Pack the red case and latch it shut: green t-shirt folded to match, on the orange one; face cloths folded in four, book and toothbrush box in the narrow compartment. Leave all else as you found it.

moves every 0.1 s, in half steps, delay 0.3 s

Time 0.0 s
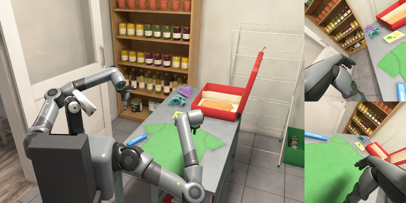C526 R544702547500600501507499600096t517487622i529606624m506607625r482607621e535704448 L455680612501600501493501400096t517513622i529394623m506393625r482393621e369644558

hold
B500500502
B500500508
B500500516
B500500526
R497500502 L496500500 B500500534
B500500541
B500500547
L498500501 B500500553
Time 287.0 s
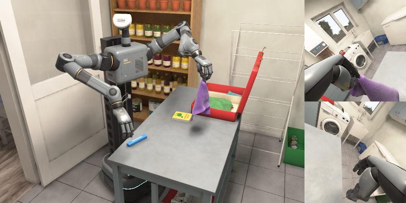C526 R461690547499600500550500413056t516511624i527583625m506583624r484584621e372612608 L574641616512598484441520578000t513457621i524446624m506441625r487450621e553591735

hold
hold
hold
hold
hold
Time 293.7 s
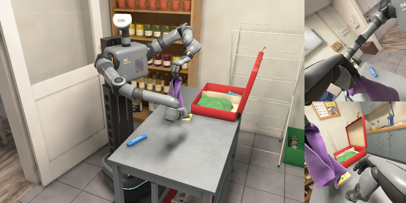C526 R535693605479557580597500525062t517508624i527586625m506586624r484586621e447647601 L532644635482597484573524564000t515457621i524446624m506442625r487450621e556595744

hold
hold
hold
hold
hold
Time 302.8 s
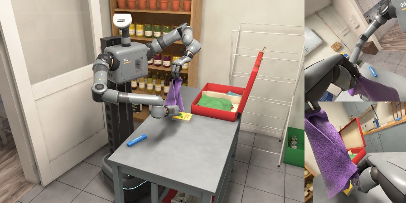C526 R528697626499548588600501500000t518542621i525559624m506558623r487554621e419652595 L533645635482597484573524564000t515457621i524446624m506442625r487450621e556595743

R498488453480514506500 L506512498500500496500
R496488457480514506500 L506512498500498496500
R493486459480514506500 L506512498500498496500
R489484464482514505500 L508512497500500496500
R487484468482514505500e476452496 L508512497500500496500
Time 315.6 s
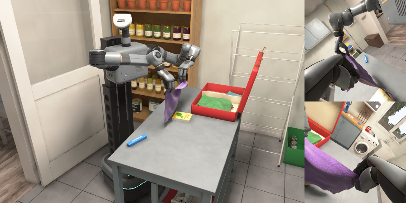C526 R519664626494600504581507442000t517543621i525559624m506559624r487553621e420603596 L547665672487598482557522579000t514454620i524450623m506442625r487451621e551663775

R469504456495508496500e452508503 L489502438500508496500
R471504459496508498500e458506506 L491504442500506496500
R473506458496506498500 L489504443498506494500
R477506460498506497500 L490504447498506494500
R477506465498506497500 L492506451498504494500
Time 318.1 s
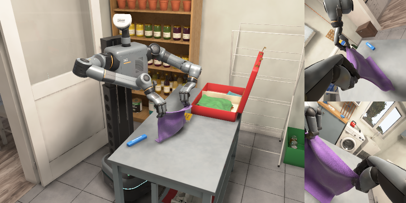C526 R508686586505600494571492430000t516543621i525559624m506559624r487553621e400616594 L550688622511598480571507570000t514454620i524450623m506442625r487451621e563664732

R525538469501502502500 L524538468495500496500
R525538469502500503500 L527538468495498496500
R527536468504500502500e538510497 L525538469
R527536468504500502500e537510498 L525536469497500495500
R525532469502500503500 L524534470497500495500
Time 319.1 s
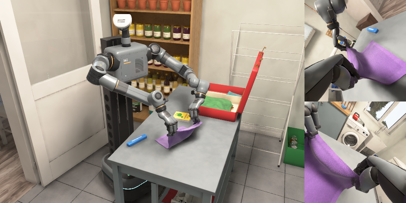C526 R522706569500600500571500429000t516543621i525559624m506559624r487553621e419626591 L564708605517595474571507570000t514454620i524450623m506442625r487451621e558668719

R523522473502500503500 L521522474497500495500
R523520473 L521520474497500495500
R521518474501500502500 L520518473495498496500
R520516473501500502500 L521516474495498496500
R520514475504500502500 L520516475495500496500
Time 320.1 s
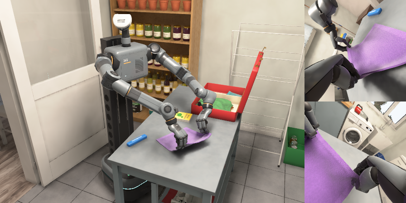C526 R534718555495600505571507430000t516543621i525559624m506559624r487553621e438635595 L576719591523592467571507570000t514453620i524450623m506442625r487451621e552667703

hold
hold
L503500501
hold
hold
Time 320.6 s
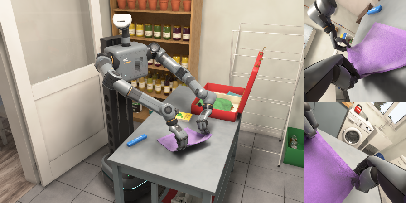C526 R535718554495600505571507430000t516543621i525559624m506559624r487553621e439635596 L576720590524591467571507570000t514453620i524450623m506442625r487451621e552667703

R499500498
hold
R499500498
hold
hold
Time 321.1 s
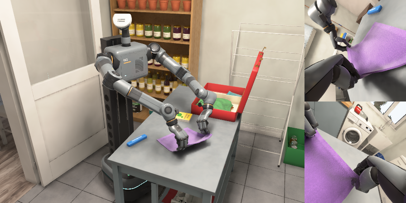C526 R535718554495600505571507430000t516543621i525559624m506559624r487553621e439635596 L577720590524591467571507570000t514453620i524450623m506442625r487451621e552667703

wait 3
R493486512496504498500 L497490509496506498500
R489474524492506495500 L491482520493512493500
R483470533490506492500 L489480526489512490500
R479472537488504489500 L484484530489508490500
R472476542487502487500 L480488532489504490500
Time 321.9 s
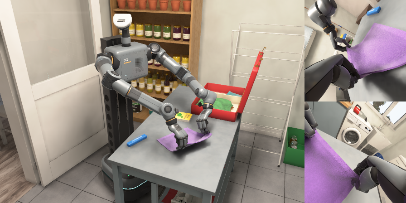C526 R534717555497600503570505428000t516543621i525559624m506559624r487553621e437634595 L576718591525590464573507568000t514453620i524450623m506442625r487451621e552667704

R469480548487500487500 L478492533490500492500
R465486553485500488500 L475494535490500492500
R464490554484500486500e450504497 L473496536488500493500
R468500549487500487500m500491496e457510499 L477500534488498493500
R471508543488500489500e465518501 L482506531491498494500
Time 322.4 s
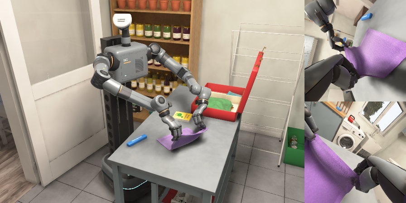C526 R527710566508599491567488427000t516543621i525559624m506559624r487553621e423632592 L572715599531584455577506564000t514453620i524450623m506442625r487451621e555672718

R476516537489500490500 L484510527494500494500
R478520533489500490500 L485514524494500494500
R480524532489498490500 L484518523492500495500
R479524530489498490500 L484518523492500495500
R481526526489500490500 L487518520494500494500
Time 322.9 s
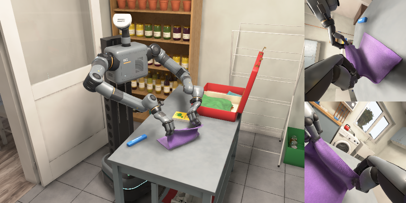C526 R520711578519596479565472429000t516543621i525559625m506559624r487553621e412636592 L566715607536578448577507564000t514453620i524450623m506442625r487451621e554677732

R485528524489500490500 L488520518494500494500
R486534523489500490500 L489524516495498496500
R487536520489500490500e499528506 L489528516495498496500
R488538518492500491500 L491530515495500496500
R490538514492500491500 L492528513496500498500
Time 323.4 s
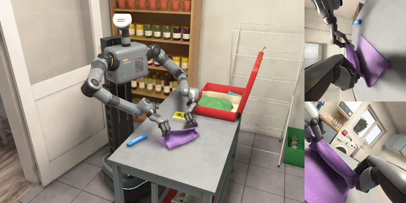C526 R515718584527591469562459433000t516543621i525559625m506559624r487553621e408644593 L562720612540572444577507564000t514453620i524450623m506442625r487451621e551681740

R494524509494500494500t505523489i498482493 L495518508
hold
hold
Ri498481492
R499500498r500499500
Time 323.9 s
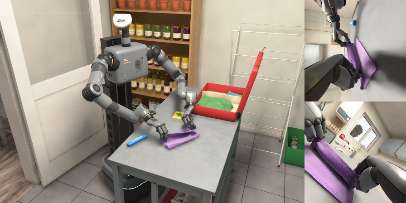C526 R513725588534587463559450436000t516543621i525559625m506559624r487553621e408652595 L561727615542570442577507564000t514453620i524450623m506442625r487451621e548685744

hold
L499500498
L499500498499500498500
L499500498
hold
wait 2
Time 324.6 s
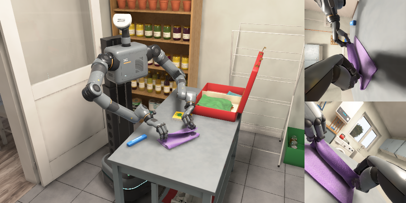C526 R513726588534587463559450436000t516543621i525559625m506559624r487552621e408652595 L561727615542570442577507564000t514453620i524450623m506442625r487451621e547685744

hold
Ri499482493 L496494505495500496500
Rt503513494i499488495m500494497r500503500 L492488510487498492500
R499498503t502498500i500497498m500499499r499507500 L492488513487498492500
R498496504t501491502i500501500m500501500r499508500 L495492510491500494500t506480490
R498496504t501486502i501506500m500505500r499508500 L498494508495500496500t505487494i499508496m500508496r500498500
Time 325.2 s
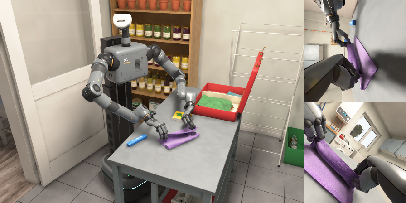C526 R513726588534587463559450436000t516543621i525559625m506559624r487552621e408652595 L560726615543568441577507564000t514453620i524450623m506442625r487451621e547685745

R498496504t501488502i500505501m500503501r500504500 Lt504501501i500499500m500503499r499494500
R498496504t500490501i501507500m500507500r499507500 L500498504t502513503i501490501m500498499r499490500
R496494505t500498500i500502500m500502500r500503500 Lt503512503i501493501m500500499r499493500
R496494505t500495500i501506500m500506500r499507500 L500498504t503518503i501487501m500494499r499492500
R495494508501500502500t500499500i500502500m500502500r500502500 L500498504t501508501i501492501m500497499r500496500
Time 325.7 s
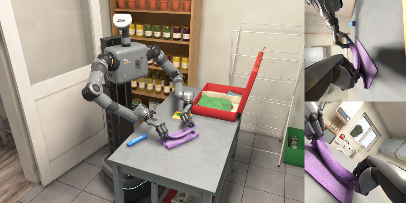C526 R512725588534587463559450436015t517531623i525563625m506563624r486562621e408652595 L559724617547562437577507564000t514453620i524449623m506442625r487449621e544687749

R495492508t500494500i501506500m500507500r499507500 L502498506t500508501i501488501m500492500r499492500
R495490508t500498500i500501500m500502500r500502500 L503496508t499502500i501494501m500496500r500496500
R495488508504500502500t500494500i501506500m500506500r499506500 L500494514503500501500t500505500i500495500m500494500r499494500
R495486510505500504500t500498500i500502500m500501500r500501500 L497490521505500504500t500502500i500501500m500499500r500497500
R494480513506500506500t500494500i501506500m500506500r500505500 L495482529510502508500t500505500i500498500m500496500r500494500
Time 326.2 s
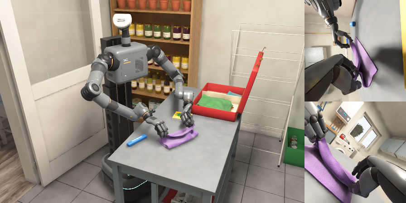C526 R511723590533587464559451436027t517525624i526569625m506569624r485569621e407651595 L559724619547562437577507564019t517471624i525435625m506436624r486437621e544687750

R493476514507500507500t500498500i500501500m500501500r500501500 L494476535514502510500t500503500i500499500m500499500r500497500
R492474513510500508500t500494500i501505500m500506500r500505500e494470494 L493472533515502512500t500506500i500495500m500495500r500495500
R490474511511500510500t500498500i500502500m500501500r500502500 L491472530516502514500t500502500i500499500m500499500r500499500
R489470505511500510500t500495500i500505500m500505500r500505500 L491470523519502514500t500504500i500496500m500496500r500496500
R486470500511500510500t500498500i500502500m500501500r500502500 L492470517521502515500t500502500i500499500m500498500r500498500
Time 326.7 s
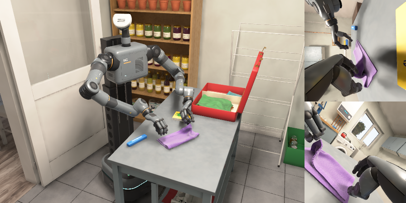C526 R509719593529590468561456434040t517519624i526575625m506575625r485575621e405648594 L558720625543568441577507564030t517476624i526430625m506430624r485429621e547682755

R483466492511502510500t500495500i500504500m500504500r500504500 L494466513523504516500t500504500i500496500m500496500r500496500
R481464489512504511500t500498500i500502500m500502500r500502500 L495464510525506517500t500502500i500498500m500498500r500499500
R479462485512504511500t500496500i500504500m500504500r500504500 L495460508530506516500t500503500i500497500m500497500r500497500
R479464485511504510500 L496462505530506516500
R485476491507502507500 L497474502519504511500
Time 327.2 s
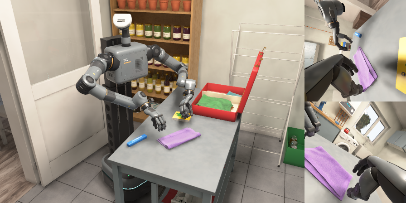C526 R505711594521595477564469430049t517514624i527580625m506579625r484580621e401639593 L556712631532582453577506563039t517481624i526426625m506425624r485425621e554674756

hold
L500500500501500502500
hold
hold
R499500498
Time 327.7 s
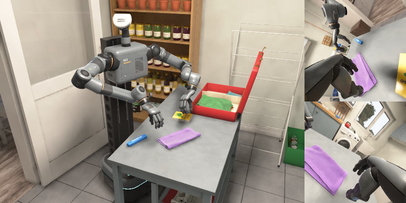C526 R501704592513598484564479426056t517510624i527583625m506583625r484583621e396631594 L554705633521593469579503561044t517483624i526423625m506422624r485422621e560667749

R491496487501502502500 L492500491503500501500
R475490466504502502500e474472507 L480500477507502503500
R463484450505502504500 L470500465510502505500
R458484446505504504500 L467500460510502505500
R459484448507504503500 L465500461510502505500
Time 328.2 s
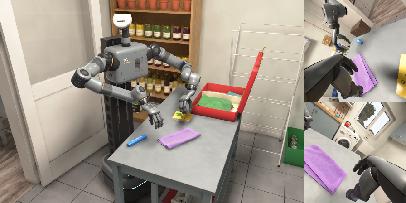C526 R500704590513598485564480426056t517510624i527583625m506583625r484583621e396631594 L553705632520593470579503561044t517484624i526423625m506422624r485422621e560667748

R460484450507504503500 L467500460510502505500
R461484451505504504500 L467502460509502503500
R461486454505504504500 L467502460509502503500
R462486456505504504500 L466502458508502505500
R463486457505506504500 L465502456508502505500
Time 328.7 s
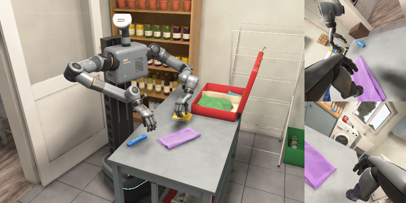C526 R489700576509599490562486423056t517510624i527583625m506583625r484583621e385623598 L544705621514597479580501560044t517484624i526423625m506422624r485422621e560669733

R461484458505506504500 L465504456509502503500
R458484458504506502500 L462506453510502505500
R456486457504506502500 L460508450510502505500
R452486455505508504500 L457512445511502502500
R452484455505508504500 L456514443511502502500
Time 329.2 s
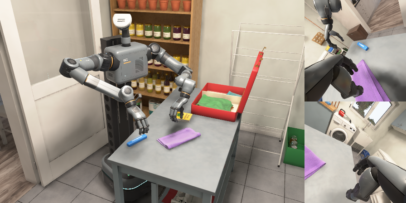C526 R479696564505600494559492420056t517510624i527583625m506583625r484583621e378618602 L535707610510599487581499558044t517484624i526423625m506422624r485422621e557668717

R454484458505508504500 L456518443511502502500
R459486462505508504500 L458520446509502503500
R462488467504508502500 L461522451507502503500
R469490475502506503500 L468524459506500501500
R479494483501504502500 L474526467506500501500
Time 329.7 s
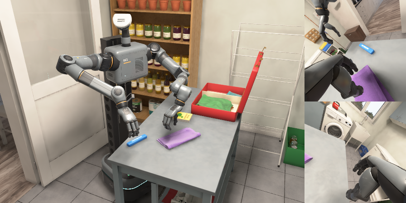C526 R466692552502600498553497415056t517510624i527583625m506583625r484583621e373614607 L523711595506600498583496556044t517484624i526423625m506422624r485422621e549666697

R489496490 L479526475
R496498498500502500500 L484528482
L490532488
L491536489
L492538491
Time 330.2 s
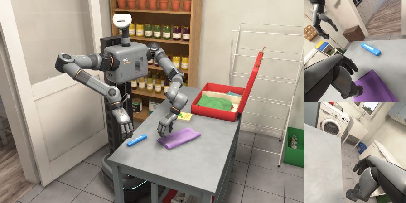C526 R460690547501600500550500413056t517510624i527583625m506583625r484583621e371613608 L516718585504600503583495555044t517484624i526423625m506422624r485422621e537663683

L494540494
L496532498
L500516500
hold
hold
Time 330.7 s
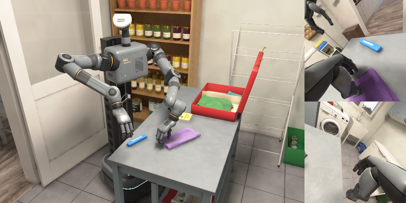C526 R460690547501600500549500413056t517510624i527583625m506583625r484583621e371613608 L514728583504600503583495555044t517484624i526423625m506422624r485422621e531664680

hold
L500504500
L500512500
L500518500
L501520502
L501518502
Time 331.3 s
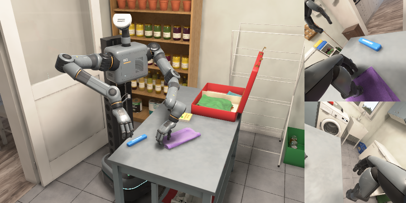C526 R460690547501600500549500413056t517510624i527583625m506583625r484583621e371613608 L514729583504600503583495556044t517484624i526423625m506422624r485422621e530664679

L500512500
L501508502
hold
hold
L503506501
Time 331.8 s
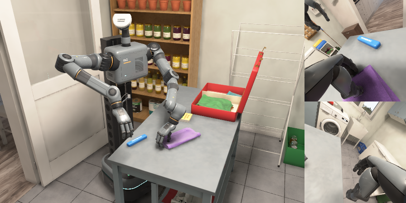C526 R460690547501600500549500413056t517510624i527583625m506583625r484583621e371613608 L514733583505600503583495555045t517484624i526423625m506422624r485422621e528664678

Lt501499500
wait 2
Lt500498500i500502500r500505500
L505506504498500504500t501492499i500505499m500502500r501506500
L506506506496500505500t501484497i499509498m500504499
L506506506497500507500t502474494i499514497m500507498r500503500
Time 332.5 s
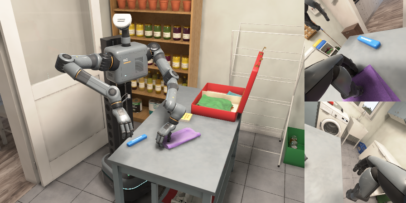C526 R460690547501600500549500413056t517510624i527583625m506583625r484583621e371613608 L514733583505600503583494555045t517484623i526423625m506422624r485422621e528664678

L504506502t502475494i499513497m500508498r500503500
L504506502t502478493i499512497m500508498r500504500
Lt502485495i499510498m500508499r500505500
L505502504t501492498i499508499r500505500
L506504506m500505500r500505500
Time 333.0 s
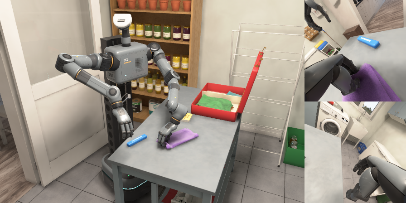C526 R461690547501600500549500413056t517510624i527583625m506583625r484583621e371613608 L515733584502600501583498556011t518461619i525437622m506430623r485430621e529666680

L508506505t501495499r500505500
L508506505t501496499m500503500r500504500
L508506505t500498500i499506499m500503500r500503500
L508508505t501492498i499510498m500505500r500502500
L509508506t501491497i499510497m500505499r500502500
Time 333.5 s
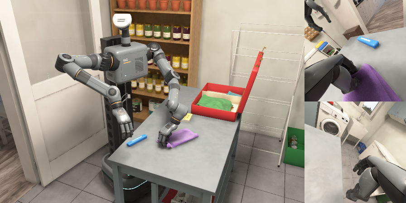C526 R460690547501600500549500413056t517510624i527583625m506583625r484583621e371613608 L515733584501600501583499555006t518459619i525438623m506435623r486437621e530666680

L509508506t502484494i499514495m500507498r500502500
L510508505i499514495m500507498r500502500
Lt503482492i499515494m500508497
L509508506t503482492i499517494r500502500
L509508506m500508497
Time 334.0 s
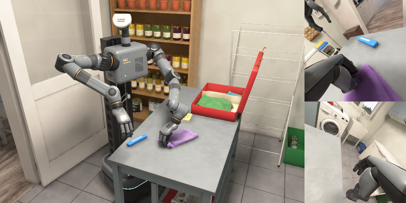C526 R460690547501600500549500413056t517510624i527583625m506583625r484583621e371613608 L516733585501600501583499555004t517458620i525439624m506437623r486441621e531666681

R502500499 L510508505t503482492
Lt503481491r500501500
L508508505i499518493m500509497r500501500
hold
hold
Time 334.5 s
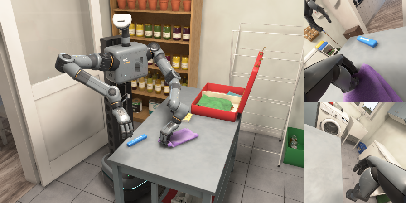C526 R460690547501600500549500413056t517510624i527583625m506583625r484583621e371613608 L517733586501600501583499555003t517458620i525439624m506438623r487443621e532667682

Lt503480491r500501500
hold
Lm500509497
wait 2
L508494505500498500500
L510480505
L512470507i499518493r500501500
L512464507498500501500
